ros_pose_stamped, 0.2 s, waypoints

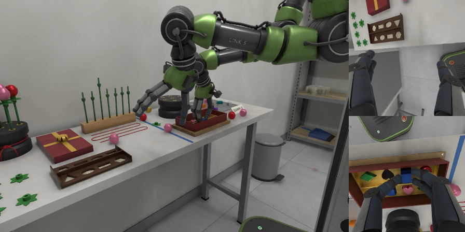R 409 32 46, 1 4 -100, 29 96 4, 19, tips 0 -19 146, 12 17 147, -12 17 147. L 390 352 150, 38 23 -90, -41 -83 -38, 126, tips 0 75 145, 12 -74 147, -12 -74 147. Base. Camera 63 819 334, 50 -81 -31, -85 -52 -1
right_pose: {position: {x: 0.4095, y: 0.0321, z: 0.0457}, orientation: {x: 0.146, y: 0.989, z: 0.018, w: 0.003}}
right_gripper: {position: 0.0186}
right_thumb: {thumb_x: 0.0000, thumb_y: -0.0185, thumb_z: 0.1455}
right_index: {index_x: 0.0115, index_y: 0.0170, index_z: 0.1469}
right_middle: {middle_x: -0.0115, middle_y: 0.0172, middle_z: 0.1467}
left_pose: {position: {x: 0.3902, y: 0.3520, z: 0.1502}, orientation: {x: -0.942, y: 0.246, z: -0.160, w: 0.162}}
left_gripper: {position: 0.1261}
left_thumb: {thumb_x: 0.0000, thumb_y: 0.0752, thumb_z: 0.1454}
left_index: {index_x: 0.0115, index_y: -0.0741, index_z: 0.1465}
left_middle: {middle_x: -0.0115, middle_y: -0.0741, middle_z: 0.1465}
base: {forward: 0.0000, left: 0.0000, turn_left: 0.000}

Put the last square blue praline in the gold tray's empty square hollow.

right_pose: {position: {x: 0.4098, y: 0.0317, z: 0.0401}, orientation: {x: 0.146, y: 0.989, z: 0.022, w: 0.000}}
right_gripper: {position: 0.0036}
right_thumb: {thumb_x: 0.0000, thumb_y: -0.0123, thumb_z: 0.1437}
right_index: {index_x: 0.0115, index_y: 0.0114, index_z: 0.1452}
right_middle: {middle_x: -0.0115, middle_y: 0.0126, middle_z: 0.1451}
left_pose: {position: {x: 0.3900, y: 0.3521, z: 0.1503}, orientation: {x: -0.942, y: 0.246, z: -0.161, w: 0.162}}
